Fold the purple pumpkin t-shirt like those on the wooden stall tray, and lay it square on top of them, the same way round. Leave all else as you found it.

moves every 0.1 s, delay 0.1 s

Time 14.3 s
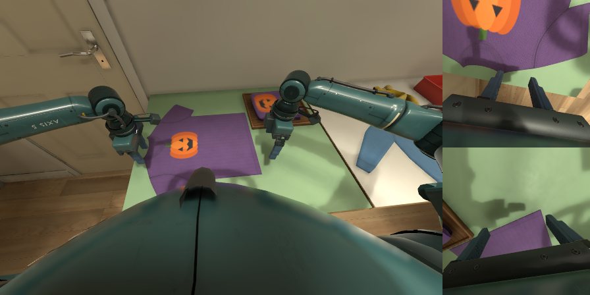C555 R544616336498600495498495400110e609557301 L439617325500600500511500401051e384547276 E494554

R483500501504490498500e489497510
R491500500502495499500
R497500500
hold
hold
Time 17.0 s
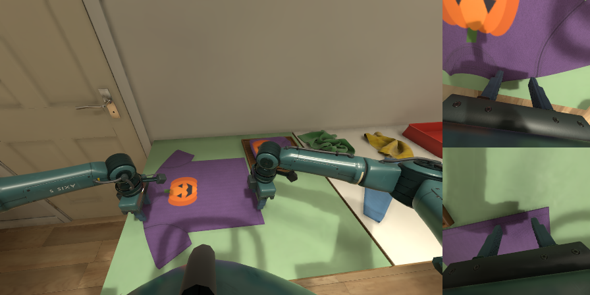C541 R537634332500600500511500401053e604567300 L440634322500600500511500401051e386557274 E494540

R500509499 L501509499
R500505500 L500505500
hold
L500500500
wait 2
R500502500 L500501500
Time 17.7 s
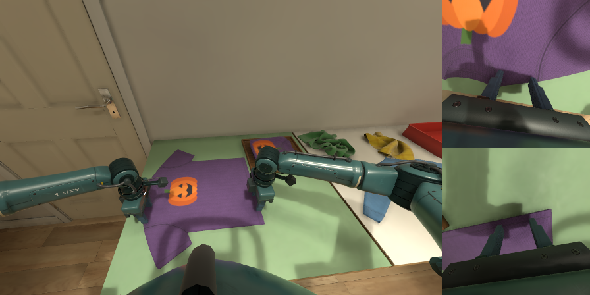C541 R537637332500600501511501401051e603568299 L440637322500600500511500401051e386559274 E494540

R500503500 L500503500
R500504500 L500504500
R500503500 L500503500
R500503500 L500503500
R500503500 L500503500
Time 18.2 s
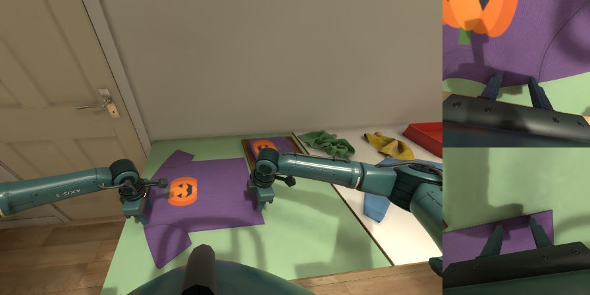C541 R537639332500600501511501401051e603569299 L440639322500600500511500401051e387560274 E494540

R500503500 L500503500
R500503500 L500503500
R500504500 L500504500
R500504500 L500504500
R500503500 L500503500
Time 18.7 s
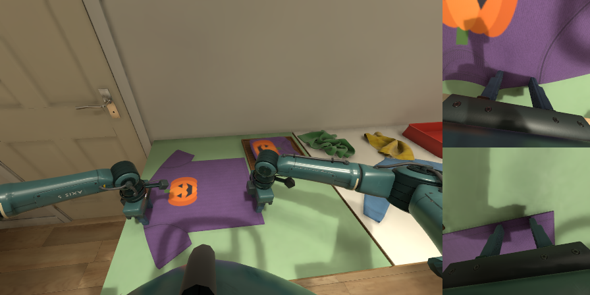C541 R537640332500600501511500401051e603570299 L440640322500600500511500401051e387560274 E494540

R500503500 L500504500
hold
hold
hold
R499501501
R499502501
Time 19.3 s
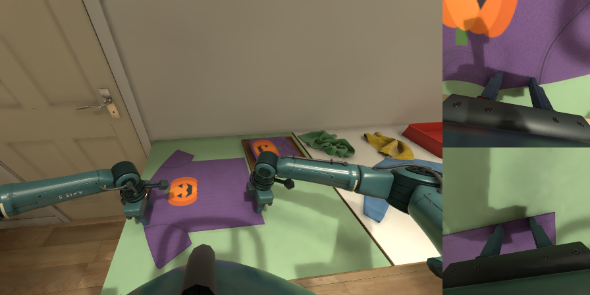C541 R537642332500600501511501401051e603570299 L440640322500600500511500401051e387560275 E494540

R500503500
R500504500
hold
R500504500499500500497
R500503500500500500490
hold
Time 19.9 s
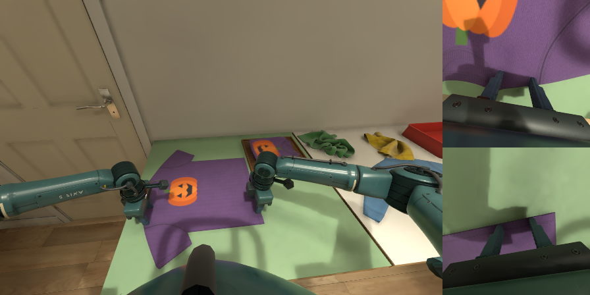C541 R536642332500600500511500401044e602571300 L440640322500600500511500401051e387560275 E494540

R501504500500500500509
hold
hold
hold
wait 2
R500503500500500500496 L500504500500500500495
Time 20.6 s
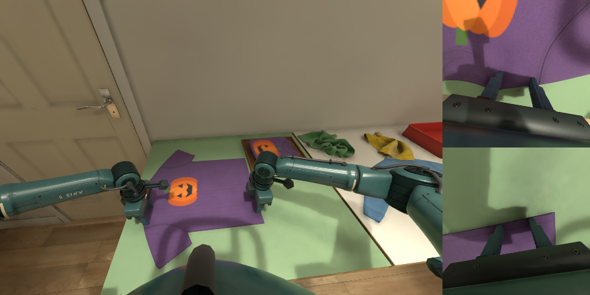C541 R536642332500600500511500401049e602571299 L440640322500600500511500401051e387560275 E494540

hold
R501504500 L500503500
hold
R501503500500501500496 L500503500500500500496
hold
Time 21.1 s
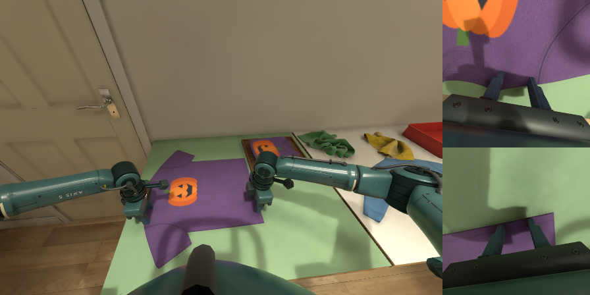C541 R536642332500600500511500401042e602571299 L440640322500600501510501401042e387560275 E494540

R500504500500500500500
L499504499
R501504500500500500495 L500504499500500501495
hold
L500503500
R501503500
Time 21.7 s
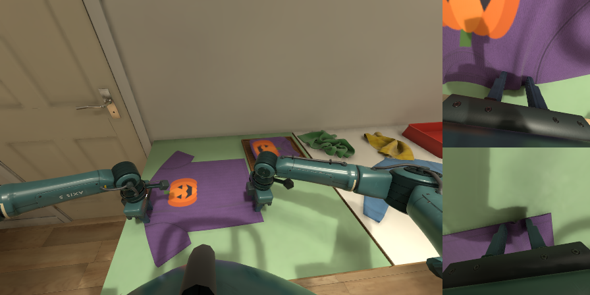C541 R536642332500600500511500401037e602571299 L440640322500600501510501401037e387560275 E494540

R501503500500500500496 L499504500500500500496
R501504500 L499503500
hold
hold
R501504500500500500496 L500504500499500500496
hold
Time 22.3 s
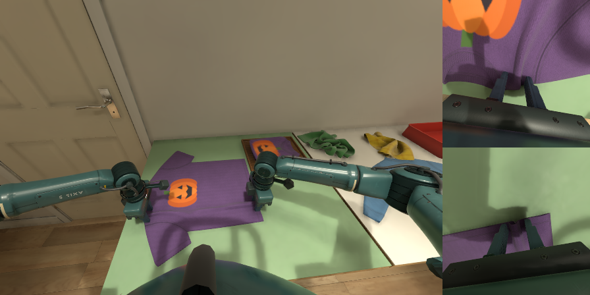C541 R536642332500600500511500401030e602571299 L440640322500600501510501401030e387560275 E494540

R500503500 L499503500500500500500
hold
R500504500500500500495 L500504500500500500495
hold
hold
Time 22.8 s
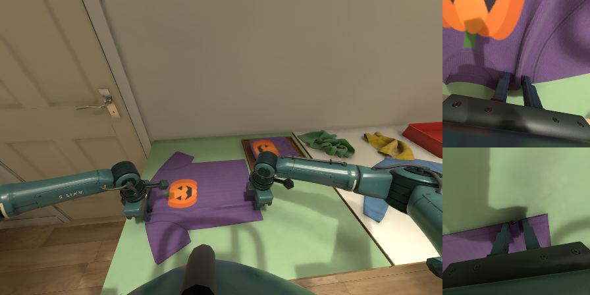C541 R536642332500600500511500401025e602571299 L440640322500600501510501401025e387560275 E494540

hold
R501503500500500500496 L499503499500500500496
hold
R501504500
L499504500
R501504500500501500495 L499504500499499501496
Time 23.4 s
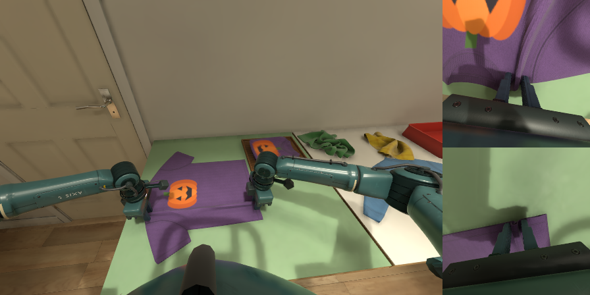C541 R536642332500600501511501401021e602571299 L440640322501600501510501400021e387560275 E494540

hold
hold
R501503500
R501503500499500500496 L500504499500500500495
hold
R500504500
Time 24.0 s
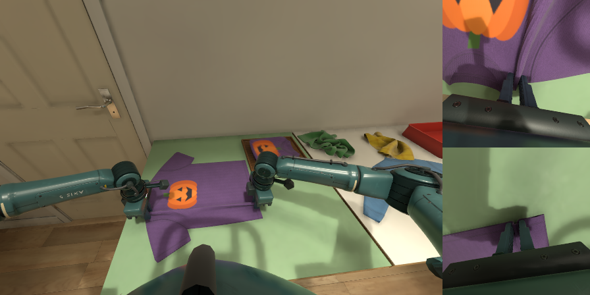C541 R536642332500600500511500401013e602571299 L440640322500600501511501401012e387560275 E494540

L499503499
R501504500500500500496 L499504499499500500497
hold
hold
R501503500
R501504500500500499497 L499503499500500500497
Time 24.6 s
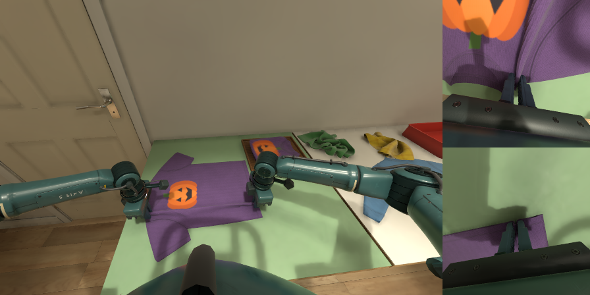C541 R536642332499600500511500401009e602571299 L440640322500600501511501401009e387560275 E494540

hold
R501503500500500500503 L499504500
L499504500499500501500
R500504500500500500495
hold
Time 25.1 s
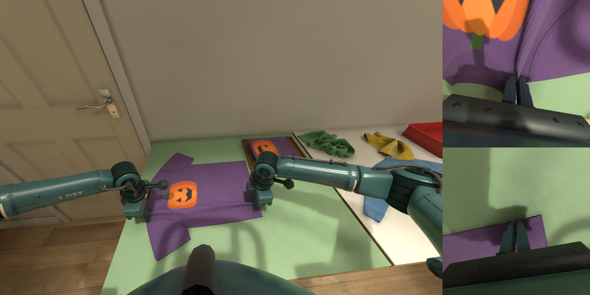C541 R536642332500600501511501401005e602571299 L440640322500600501510501401004e387560275 E494540

hold
hold
hold
hold
hold
R501503499 L499503500
hold
hold
R501504500 L499504500
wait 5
L499503500
hold
hold
hold
L499504500
hold
hold
hold
hold
L499503500
hold
hold
hold
L499504500
hold
hold
L499503500
hold
hold
hold
hold
L499504500
hold
hold
L499503500
hold
hold
hold
L499504500
hold
hold
L499503500
hold
hold
hold
L499504500
hold
hold
hold
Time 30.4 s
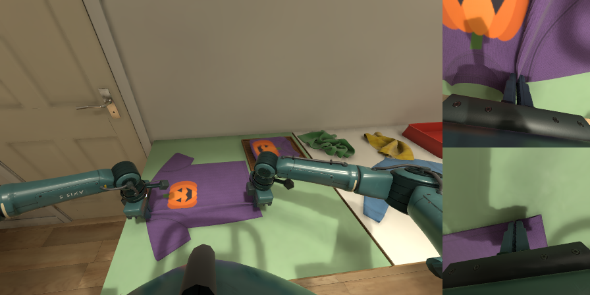C541 R536642332500600501511501401004e602571299 L440640322500600500510500401004e387561275 E494540

hold
R501499499 L499499499
R501495499 L499495499
R501490500 L500490500
R501485499 L500485499
R501482498 L500481499
R500479498499500500500 L499479498
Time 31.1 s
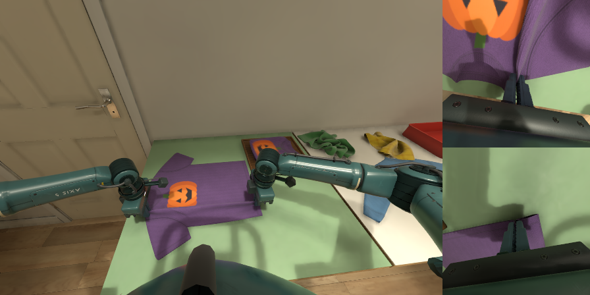C541 R537638332500600501511501401003e604569299 L440636322500600500510500401004e386559274 E494540

R501477498 L500477497
R501476496 L500476497
R501476495 L500476496
R501475495499501499500 L500475495
R501475495 L500475495
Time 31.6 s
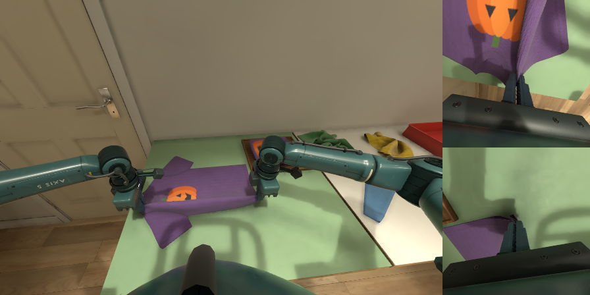C541 R537624330500600500511500401003e606563299 L440622320500600500510500401004e383553272 E494540

R501475495 L500475495
R501475494 L501475494
R501475493 L501475494499499500500
R501475492 L501475493
R501475491 L501474491
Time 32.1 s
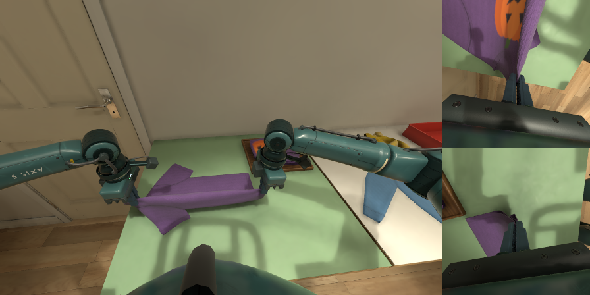C541 R538610327500600500510500400003e608558300 L440609317500600500511500401004e381548270 E494540

R501473489e503486501 L501473489
R502473487 L501473487
R502474486 L501473486e495486494
R502474485 L501473486
R502473485 L501473485
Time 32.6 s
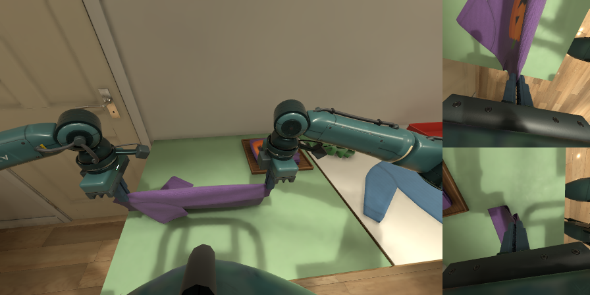C541 R538597321500600500510500400003e610553300 L441595311500600500511500401004e379543267 E494540

R502473484 L502474485
R502474484e504478499 L502474484
R502475484e505476498 L502475484
R502476483e502481499 L502475484
R501477484500499500500e502482498 L502476484e500495498
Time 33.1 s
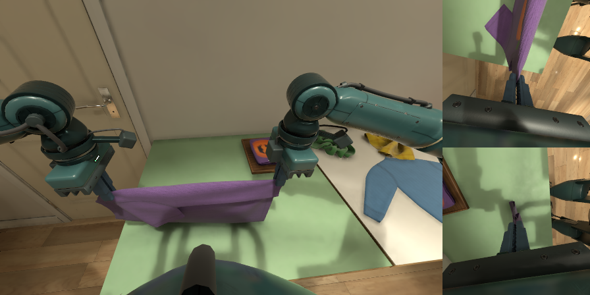C541 R539581312500600500510500400003e612542299 L441580301499600500511500401004e378536263 E494540

R502478485e502479497 L501477485e498491495
R502479485e501481497 L501479486
R502480485e502482496 L502479486500500499500
R502480486e503479494 L502480486
R501480486 L501480485
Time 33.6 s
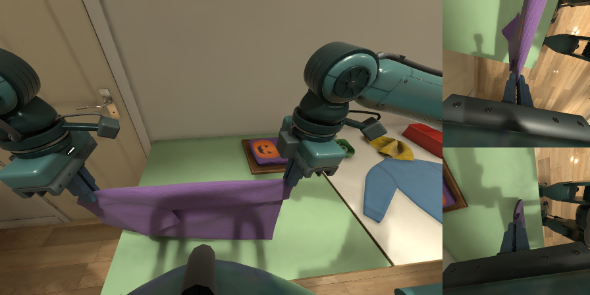C541 R540569303500600500511500401004e613531297 L442567293500600500511500401004e377531261 E494540

R501481485 L502480486
R502482485 L502481486
R502482486 L502482486
R501483486 L501484486
R501485487 L501485487
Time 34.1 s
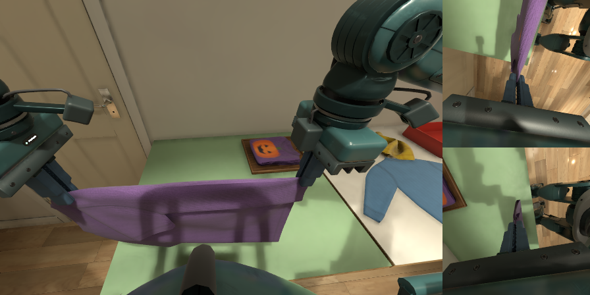C541 R541560296500600500510500401004e613526295 L443558286500600500511500401004e377528260 E494540

R501488489 L501487488
R501490490 L501489490
R501492492 L501492493
R501494494 L501494495
L501497497
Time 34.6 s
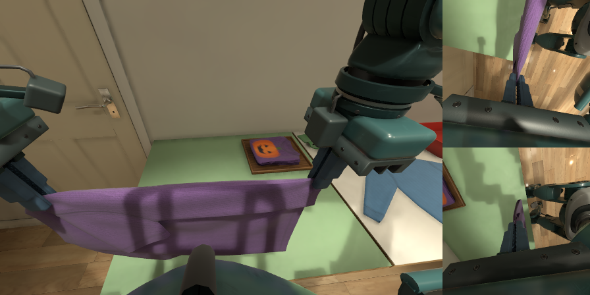C541 R542553291500600500510500401004e613522295 L444552280500600500511500401004e377525259 E494540

R500499500 L500499499
hold
R500500500
hold
hold
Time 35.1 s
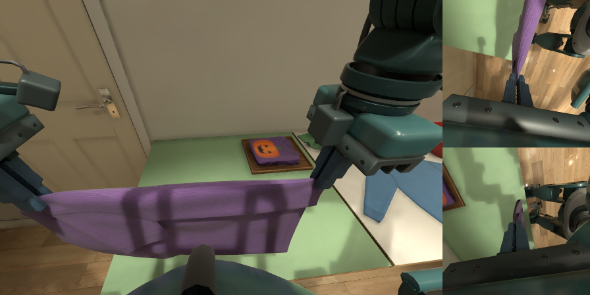C541 R542552290500600499511499401004e613522295 L444551280500600500511500401004e377524259 E494540

hold
hold
hold
hold
hold
